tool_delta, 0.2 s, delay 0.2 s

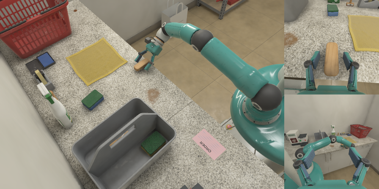R 548 523 845, -93 12 -35, -36 -5 93, 96. L -65 932 829, -64 55 -55, -65 0 76, 68. Camera 958, -6 83 56, 100 7 0

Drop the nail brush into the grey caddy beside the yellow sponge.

R500500500 L499500500500500500445
